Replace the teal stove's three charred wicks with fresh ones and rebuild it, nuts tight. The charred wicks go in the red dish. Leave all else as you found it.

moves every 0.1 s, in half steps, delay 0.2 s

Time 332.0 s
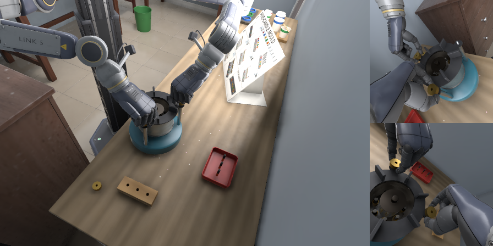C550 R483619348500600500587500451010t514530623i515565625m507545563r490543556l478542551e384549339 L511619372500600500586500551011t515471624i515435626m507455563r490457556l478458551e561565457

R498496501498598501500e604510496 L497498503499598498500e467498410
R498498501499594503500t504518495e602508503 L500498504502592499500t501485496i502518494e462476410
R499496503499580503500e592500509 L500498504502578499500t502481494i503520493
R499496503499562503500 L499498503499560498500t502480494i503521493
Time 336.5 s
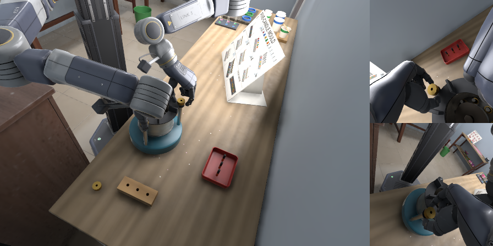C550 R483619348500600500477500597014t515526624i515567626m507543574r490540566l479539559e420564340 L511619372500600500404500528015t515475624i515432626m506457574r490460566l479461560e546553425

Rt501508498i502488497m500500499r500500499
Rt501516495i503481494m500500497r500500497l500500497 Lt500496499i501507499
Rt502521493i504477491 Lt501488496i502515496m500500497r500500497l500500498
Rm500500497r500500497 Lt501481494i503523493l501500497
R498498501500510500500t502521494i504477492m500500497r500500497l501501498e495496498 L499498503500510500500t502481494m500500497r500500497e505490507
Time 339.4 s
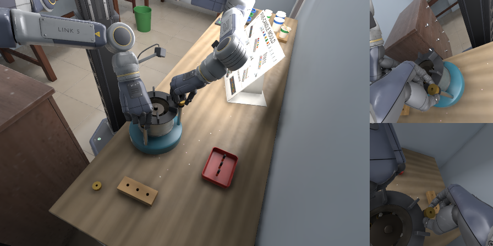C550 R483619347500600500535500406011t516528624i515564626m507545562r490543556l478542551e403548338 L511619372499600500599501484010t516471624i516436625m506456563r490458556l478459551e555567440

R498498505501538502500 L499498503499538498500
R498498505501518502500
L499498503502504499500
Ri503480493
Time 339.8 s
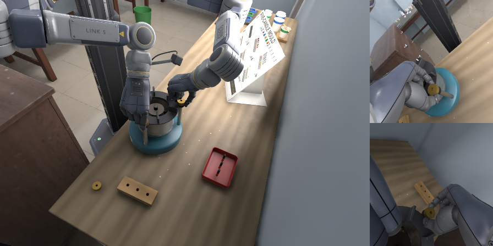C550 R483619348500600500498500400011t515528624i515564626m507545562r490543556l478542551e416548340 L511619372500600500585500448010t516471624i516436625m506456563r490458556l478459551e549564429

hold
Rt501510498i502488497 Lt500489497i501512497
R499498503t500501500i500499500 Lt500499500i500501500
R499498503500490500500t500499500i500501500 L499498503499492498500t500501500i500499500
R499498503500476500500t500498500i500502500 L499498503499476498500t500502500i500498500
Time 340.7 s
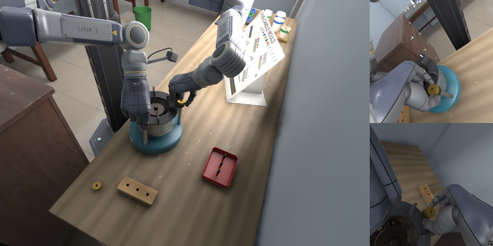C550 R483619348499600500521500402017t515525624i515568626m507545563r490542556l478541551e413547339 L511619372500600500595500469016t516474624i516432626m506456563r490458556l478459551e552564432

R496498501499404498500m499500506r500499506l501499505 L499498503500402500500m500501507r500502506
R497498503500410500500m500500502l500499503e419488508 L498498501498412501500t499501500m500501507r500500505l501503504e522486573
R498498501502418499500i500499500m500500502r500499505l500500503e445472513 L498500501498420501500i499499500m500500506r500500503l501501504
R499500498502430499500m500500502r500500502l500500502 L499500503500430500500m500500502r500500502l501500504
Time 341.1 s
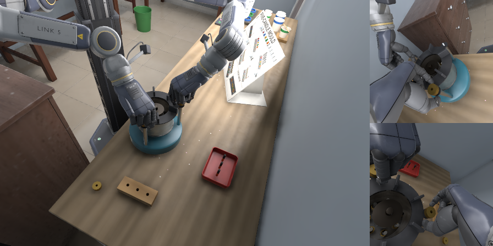C550 R483619348499600499578500437020t515523624i515572625m506544570r490541562l479540556e393544339 L511619372501600501593499536018t516477624i516430626m506457569r490460561l478460554e559564450

R499498498501438497500m500500502r500500502e471512503 L499498503501438502500m500500502r500500502
R500498500501440497500m500500502l501500501 L498498501498440501500m500500502r500500502l500500502e498434516
R500498500499440498500m500500502l501500501e480568493 L498498501498440501500r500500502
R498498501499440498500m500500502 L496498501500440500500r500500502e493444498
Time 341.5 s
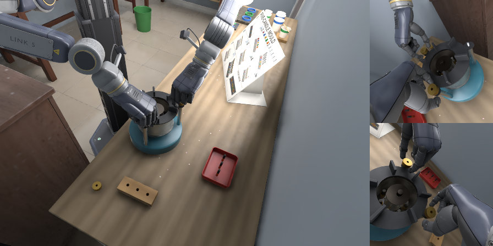C550 R483619348499600500599501484020t515523624i515571625m506544572r490540566l478540558e384542340 L511619372500600501563500578019t515477624i515429626m506457573r490459564l479460558e561556460

R496500501500440500500 L496500501500440500500e498486494
R499500503500438500500 L498500501500438500500
R501500504498436501500 L501500502500436500500
R501500502498430501500 L501498502500430500500
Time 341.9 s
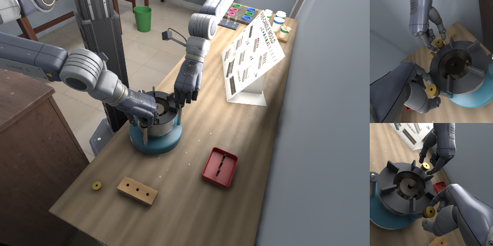C550 R483619348500600500596500528020t515523624i515571625m506543574r490540566l479540559e381556339 L511619373500600500523500597019t515477624i515429626m506457574r490460566l479461559e560545460

R499500503500420500500e564530492 L499498498498420501500
R498500501500412500500 L499498498498410501500
R500498500499402498500e595504497 L500498500500402500500e468514403
R499500503500400500500 L498498501502400499500
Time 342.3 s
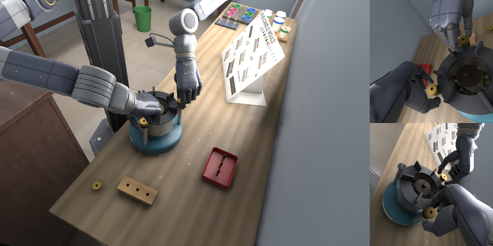C550 R483619348500600500566500575020t515523624i515571625m506543574r490540566l479540559e390565338 L511619372500600500468500595019t515477624i515429626m506457574r490460566l479461559e559546452

R499498503498408501500 L498498501502408499500e455514406
R499498503498422501500 L497500503500422500500
R496498501498442501500e565484511 L498500505499440498500
R497498503498460501500 L499500503502458499500
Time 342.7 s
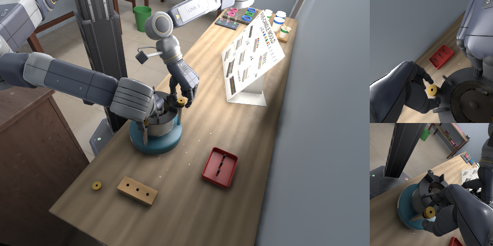C550 R483619348501600501501499600020t515523624i515571625m506543574r490540566l479540559e411566338 L511619372499600500415500552019t515477624i515429626m506457574r490460566l479461559e551549432

L498498501502480499500
R499500503500496500500
R498500501
L499500503
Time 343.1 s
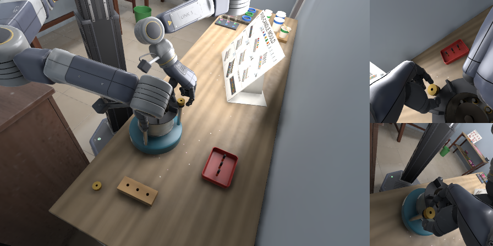C550 R483619348500600500477500597020t515523624i515571625m506543574r490540566l479540559e420564340 L511619372500600500404500528019t515477624i515429626m506457574r490460566l479461559e546552425

Rt500505500i500496500 Lt500495500i500507500
hold
Rt500505500i500495500 Lt500495500i500507500
Rt500505500i500495500 Lt500495500i500503499
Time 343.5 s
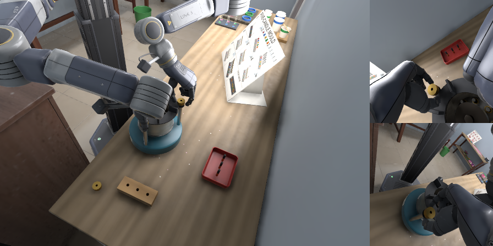C550 R483619348500600501477500597016t515525624i515569625m506543574r490540566l479540559e420564340 L511619372500600500404500529015t515475624i515432626m506457574r490460566l479461559e546552425

Rt499500500i500497500 Lt500495499i501509498
Rt500507498i501494498m500500499r500500499 Lt501487496i503517495m500500497r500500497l500500498
Rt501515496i502487496m500500497r500500497l500500498 Lt502480493i504524492l501500497
Rt502522493i503481493 Lm500500497r500500497
R498498501500504500500m500500497r500500497l500500497 L498498501500504500500i504522492m500500497r500500497l501499498
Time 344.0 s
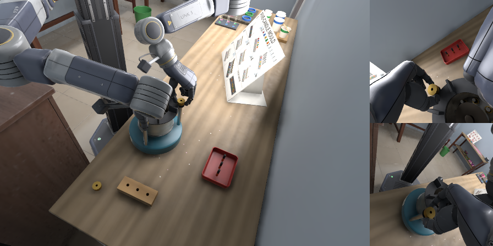C550 R483619348500600501477500597012t515527625i515566625m506543574r490540566l479540559e420564340 L511619372500600500404500529011t515472624i515435626m507457573r490459565l478461559e546552425

R499498503500520500500i503480493m500500497r500500497 L499498503500520500500m500500497l501500498
R497498503500540500500m500500497l501501498 L499498503500540500500i503521492m500500497r500500497l500500498e521488531
R497498503500560500500t502521493m500500497r500500497l501501498 L498498501500560500500
R499498503500578500500e425510489 L498498501500578500500m500500497r500500497l500500498e538480569
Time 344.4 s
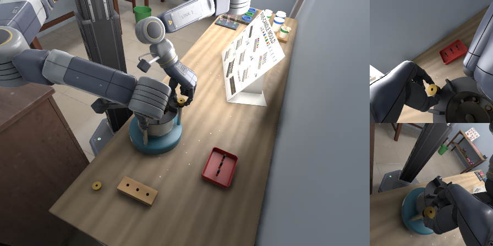C550 R483619348500600500484500599010t515529624i515565625m507544570r491540562l479540556e418564340 L511619372500600500406500535010t515472624i516436626m507457569r490460561l479460555e547552426

R499498503499594498500m500500497r499500497l500500498 L497498503499594503500
R499498503499600498500e400500498 L497498503499600503500t502479493m500500497r499499498l500499498e541486604
R499498503500594500500t504521493m500500497r500501498l500500498 L497498503498596501500
R498498501500584500500e431482505 L497498503500586500500e518484574
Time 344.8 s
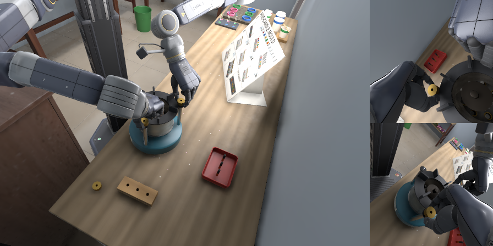C550 R483619348500600500539500592010t514529624i515565625m507544566r490540559l479541553e401566337 L511619372500600501440499580010t516472624i515436625m507457566r491460558l479460553e555548441

R498498501499576498500 L499498503500576500500t501481494i504522492m500499499r500499499l500499499
R498498501499568498500m500501499r499501499l500501499e461462505 L499498503501568502500
R499496503502562499500 L499498503501562502500
R499498503500560500500 L499498503499558503500m500499499r500498499
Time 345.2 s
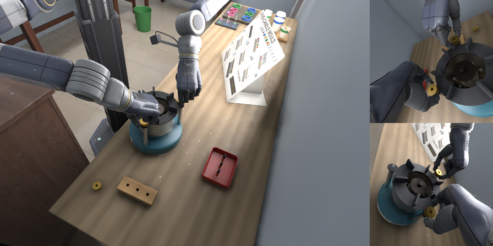C550 R483619348500600499587500549010t514530624i515565625m507544564r491541557l479541552e385562338 L511619372501600501501499600010t516471624i515436626m507456564r490459557l478459552e559544457

R499498503500560500500r500502499e498430507 L499498503499558503500e513570512
R499496503500560500500 L499498503500560500500
R499498503500560500500e519458503 L499498503500562500500
R499498503500562500500e518492497 L499498503500564500500
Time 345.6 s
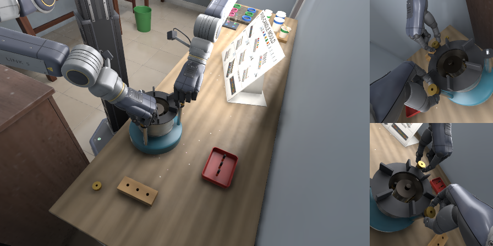C550 R483619348500600500600500505010t514530624i515565625m507545563r490542556l478542551e381550340 L511619372500600500545500589011t515471624i515436626m507455562r490457556l478458551e561551462

R499498503500566500500 L499498503500566500500
R499498503498572501500 L499498503499570498500
R501498502498578501500e560506489 L499498503499578498500
R500498500499590503500 L499498503499590498500
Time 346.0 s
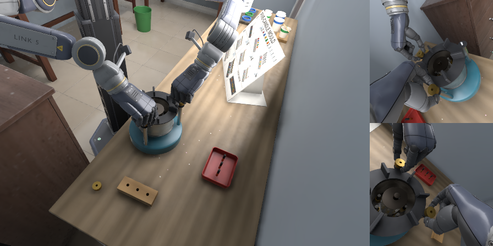C550 R483619348500600500592500460010t514530624i515565625m507545563r490543556l478542551e385545340 L511619372499600500581500559011t516471624i515436626m507455562r490457556l478458551e561563457

R500498500499598503500e603512494 L499498503500598500500e468500407
R500498500498596501500 L499498503500594500500e463480407
R499496503498584501500e591512507 L499498503499582498500
R499496503499566503500e570500509 L499496503499562498500
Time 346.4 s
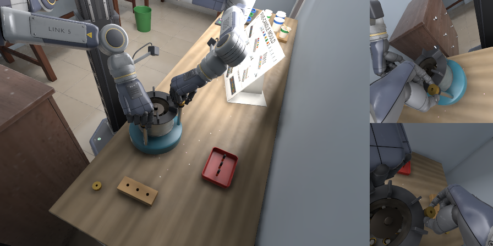C550 R483619348500600500549500413010t515530624i515565625m507545563r490543556l478542551e401547338 L511619372499600500600501497011t515471624i515436626m507455562r490457556l478458551e556567442

R498498501499546503500 L499498503502544499500
R499496503499524503500 L499496503502522499500
Re510496503 L499496503499506498500
R498498501500500500500
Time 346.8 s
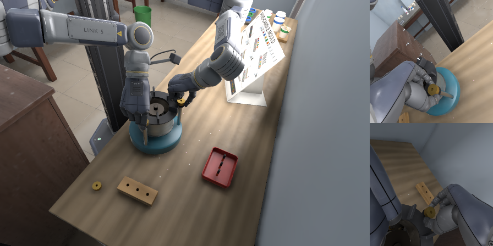C550 R483619348500600500500500400010t515530624i515565625m507545563r490543556l478542551e416548340 L511619372499600500587501450011t515471624i515436626m507455562r490457556l478458551e550564429

hold
L499498503500500500500
hold
hold
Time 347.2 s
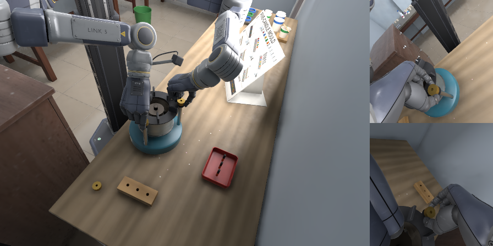C550 R483619348500600500498500400010t515530624i515565625m507545563r490543556l478542551e417548340 L511619372500600500585500448011t515471624i515436626m507455562r490457556l478458551e549564428

R498496501 L499496503
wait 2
Rt503515496i502486496 Lt501486496i502516495
R498496501500498500500t501504499i501496499 L499496503500496500500t500496499i500505499
R498498501500484500500t500499500i500501500 L499498503500484500500t500501500i500499500
R498498501500466500500t500498500i500502500 L499498503500466500500t500502500i500498500
R498498501500446500500t500498500i500503500e448486493 L499498503499446498500t501503500i501497500e526502544
R498498501500428500500t499498500i500504500 L499498503499428498500t501504500i501495500m500500501
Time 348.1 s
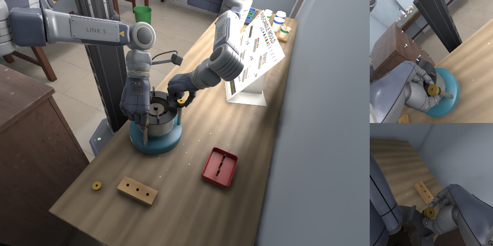C550 R483619348499600500503500400013t515527624i515566625m507545563r490543556l478542551e416547340 L511619372500600500588500452013t514473624i515434626m507455562r490457556l478458551e550564430

R497500503500412500500i500502500e408488495 L499498503500412500500i500496500m500501505r500501502l501502503e535502579
R497500503502402499500 L499500503498404501500m500501506r500502506l501502506
R497498503501406497500t500498500m500499505r500499502l501498502e410490507 L499498503498408501500m499500506r500502504e525486580
R497498503501416497500i500501500m500499506r500498506l500498505e436476512 L498498501499416503500m499500506r500502506l500500502
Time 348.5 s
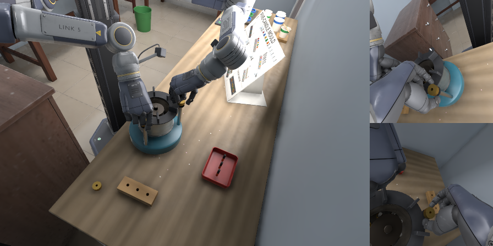C550 R483619347499600500552500415017t515525625i515570625m507545563r490543556l478542551e401544338 L511619372501600501600499503019t515477624i516430626m507455564r490457556l478459552e557565443

R498500501500426500500m500500506r500499504l501498505 L498498501501426502500m500500502r500501505l500500502
R500500500502434499500m500500506r500497504l500499503 L499500503500434500500m500500502
R500498500501440497500m499500505r500498504l500500502 L500500500500440500500m500500502l500500502e502446523
R500498500499440498500l500500502e474560493 L498498501500440500500r500500501l500500502e494418507
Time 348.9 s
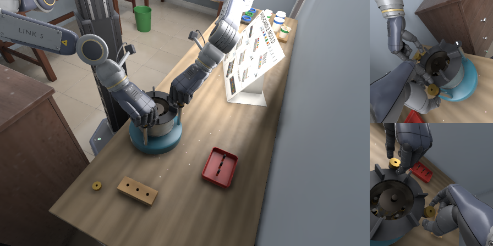C550 R482619348499600499593501463019t515523625i515570625m507544569r490541560l479539555e386541340 L511619373500600501578500562020t515477624i515429626m506456571r490460564l479461557e561560458

R499498503499440498500m500500502 L498498501500440500500m500500502e491426499
R497500503500438500500r500500502l501500502 L496498501500440500500e495468498
R498500501500438500500r500501502 L496498501500440500500e499494492
R501500502500436500500 L501500502500438500500
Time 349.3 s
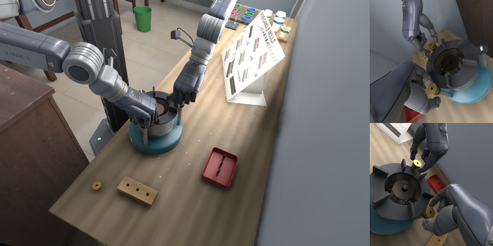C550 R483619348500600500600500507019t515523625i515571625m506543574r490539564l478539558e381550340 L511619373500600501543499590020t515477624i515429626m506456573r490460566l478461559e560545461

R501498502500434500500l500500501 L500500500500434500500
R499500503498426501500 L500498500498424501500
R499500503497416499500e572522493 L500496500497414499500e486516432
R499500503500406500500 L500498500500404500500
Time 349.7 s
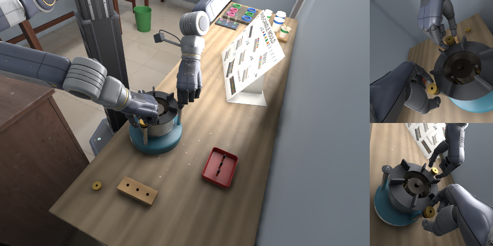C550 R483619347500600500585500552019t515523625i515571625m507543574r490540566l479539559e386563338 L511619373500600501498499600020t515477624i515429626m506456574r490460566l478461560e559545457

R498500501500398500500e605500500 L498500501500398500500e463514394
R499500503500404500500 L498500501499404498500
R499498503498416501500 L498498501501416497500e456516416
R497498503498434501500 L497498503502434499500
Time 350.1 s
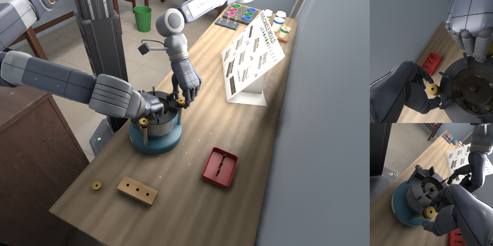C550 R483619348501600501532499595019t515523625i515571625m507543574r490540566l479539560e404566337 L511619372499600500434500575020t515477624i515429626m506456574r490460566l478461560e555548439

R496498501498452501500e549486511 L498500505502450499500
R498498501498472501500 L498500505502472499500
L499500503500490500500
hold
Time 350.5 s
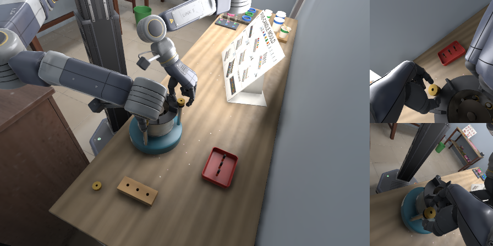C550 R483619348501600501481499598019t515523625i515571625m507543574r490540566l479539560e418564340 L511619372500600500406500533020t515477624i515429626m506456574r490460566l478461560e547552426

hold
L498498501
hold
R499500503
hold
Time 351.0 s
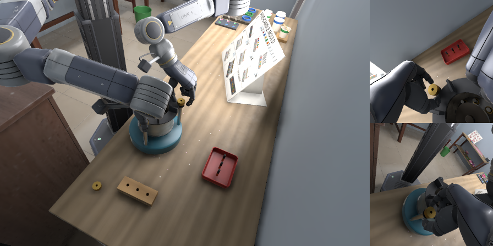C550 R483619347500600500477500597019t515523625i515571625m507543574r490540566l479539560e420563340 L511619372500600500404500529020t515477624i515429626m506456574r490460566l478461560e547552425

hold
Rt500503500i500499500 Lt500499500i500504499
Rt500506500i500496500 Lt500496500i500507499
hold
Rt500505500i500496500 Lt500496500i500504500
Rt500500499i500496500 Lt500497500i500498500
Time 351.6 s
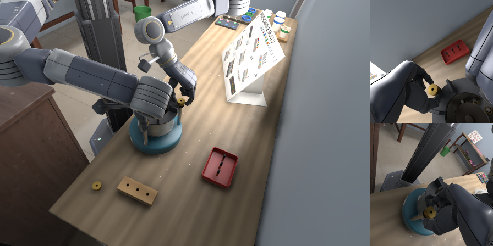C550 R483619347500600500477500597014t515527625i515569625m507543574r490540566l479539560e420564340 L511619372500600500404500529015t515475624i515433625m506456574r490460566l478461560e546552425

Rt500502499i500498500 Lt500501500i500499500
Rt501511497i501491497m500500498r500500498l500500498 Lt500495499i501507498m500500499r500500499l501500499
R499500503t501519495i502484495m500500497r500500497l501500497 Lt501487496i502516496m500500497r500500497l501500497
Rt502522493i503481493m500500497r500500497 Lt502480494i503521493
R499498503500514500500i503481494m500500497r500500497l501501497 L499500503500514500500m500500497r500500497l501500497
R499498503500532500500m500500497r500500497 L499498503500532500500t502481494m500500497r500500497e516488524
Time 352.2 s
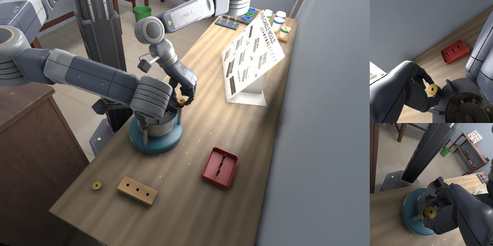C550 R483619347500600500477500597010t515529624i515566625m507543572r490540564l479539558e420564340 L511619372500600500404500529011t515472624i516435625m506456573r490460565l479461558e546552425

R499498503500552500500m500500497r500500497l500500498 L499498503500552500500m500500497r500500497l500500498
R500498504500572500500t502515496i502486496m500500497r500500497l500500498e431510488 L498500501500572500500m500500497r500500497l500500498e537482563
R499498503499588498500t501509498i501492498m500500497l500500498 L499500503501588502500
R499498503499600498500t501509498i500493498m500500497r500501497l500501498e400504496 L499498503501600502500t501481494m500500497r500499497l500499498e543482604
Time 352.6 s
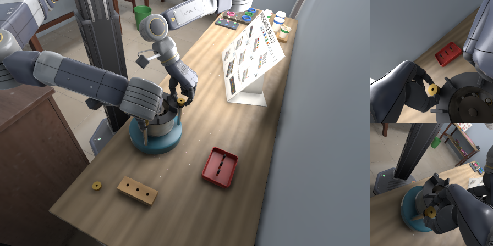C550 R483619347500600500499500600009t515530624i516566625m507544569r490540561l479540555e413565339 L511619372500600500413500550010t516471624i516436625m506456569r490460561l479461555e550550430

R499498503500598500500m500500497l500501498 L499498503500598500500
R501498502502590499500e422486505 L497500503498590501500m500500497l500499498e521486582
R500498500501580497500i501492498m500501498r499501499l500501499 L497500503499580503500m500499498r499499499
R500498500499570498500 L500500504501570502500
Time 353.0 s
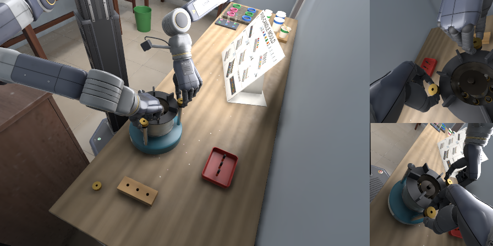C550 R483619348499600499564501577011t515529624i515566625m507544565r490541558l479541552e393566337 L511619372500600501466499594010t516471624i516436625m506456565r491459558l479460553e558547449

R500498500499564498500e470456505 L499500503500564500500e501496519
R500498500500562500500r500501499 L499500503500560500500i503521493m500500499r500499499l500499499
R500498500500560500500 L499498503501558502500e510552513
R501498502499560498500t501511497i501489497r500501499 L499498503501560502500e511586511
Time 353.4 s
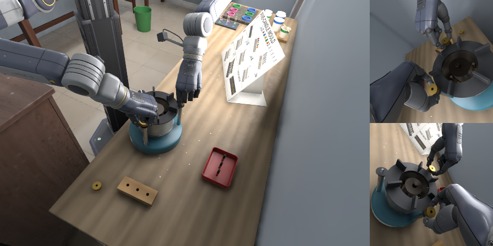C550 R483619348500600500595500532011t515529624i515567625m507545563r490542557l478542551e382558339 L511619372501600500521500598010t516471624i516435625m506455563r490459557l478459551e560544459

R501498502500560500500t501512497i502488497 L499498503501560502500
R499498503501560502500t501515495i502485496e521472498 L499498503501562502500
R498500501500564500500t501514496i502486496 L499500503500564500500
R500500500499570498500t500508498i500491498 L497500503499570498500t500483495r500499500
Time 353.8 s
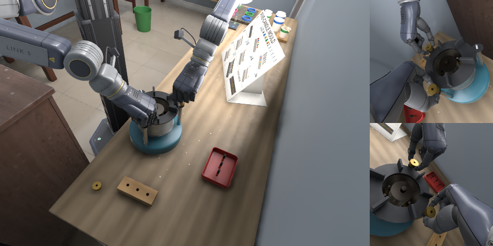C550 R483619348500600499599500488011t516530624i516566625m507545563r490543556l478542551e383544341 L511619372500600500560500580010t516470624i515435625m507455562r490458556l478458551e561558461

R500498500499576498500 L497498503499576498500
R499498498500586500500e572510491 L499500503502584499500e480516426
R499498498500596500500 L499500503502596499500
R497498499500598500500e601510499 L499498503500596500500e467492410
